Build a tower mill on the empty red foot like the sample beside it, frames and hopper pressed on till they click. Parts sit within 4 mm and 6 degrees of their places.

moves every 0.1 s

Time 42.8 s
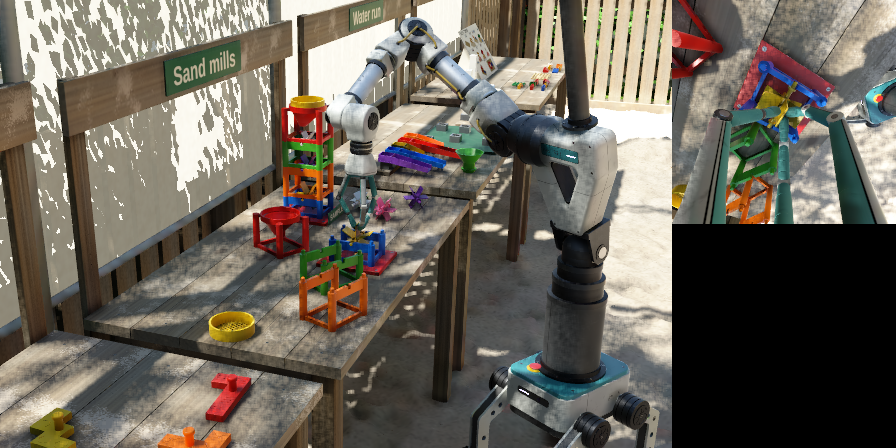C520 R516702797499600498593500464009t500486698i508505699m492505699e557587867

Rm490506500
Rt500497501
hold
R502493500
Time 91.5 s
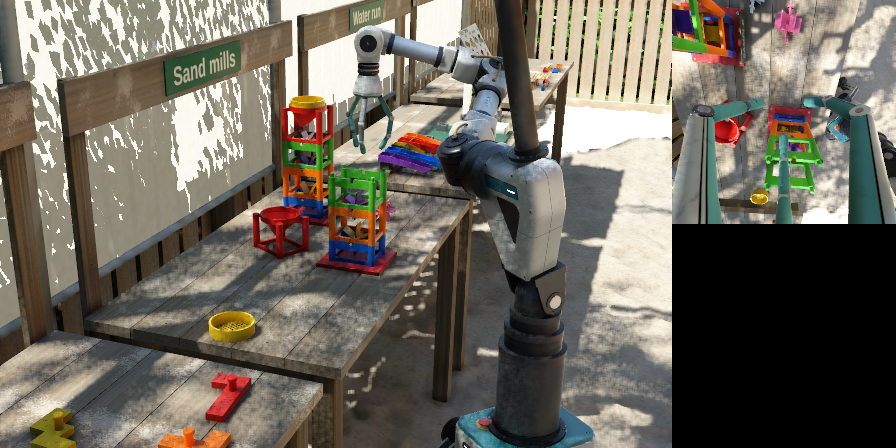C520 R524659841499600500570500428066t500462699i535520700m466520700e609609838

R542532549500493499500t500514497i482489496m518490496e532536500
R535534553500493499500t500503500i497499500m503498500e521542504
R528535556500493499500t500503501i498499501m501499501e512543507
R519535559501493500500t500503500i496498500m503498500e503535507
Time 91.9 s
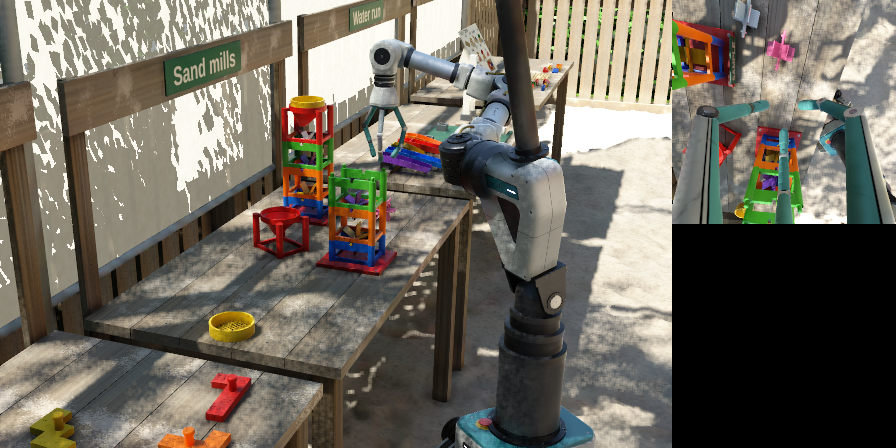C520 R535671859500600499575500434049t500469699i526515699m473515699e619622838

R509535560501493500500t500512497i484491496m516491496e493525509
R497533560501493500500t500502501i499499501m501499501e481517512
R486532560501494499500t500504500i495497500m504498500e469512515
R477530559501494500500t500511498i487493497m512493497e459510517
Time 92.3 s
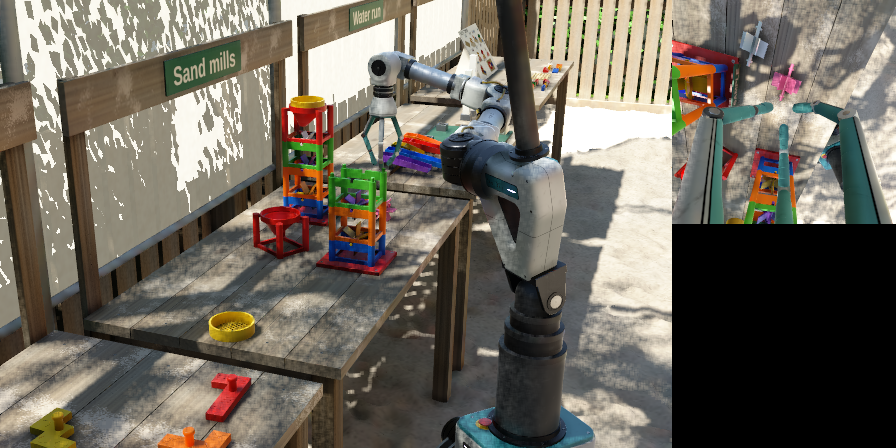C520 R534682879500600499580499440029t500477698i517509698m483510698e615629842

R472529558501494500500t500502501i501501501m499501501e452509517
R469528557501494500500t500499501i503501501m499501501e447509516
R468529556502495500500t500496502i508505503m493504503e443510515
R471532550502495500500i503502501e445513513
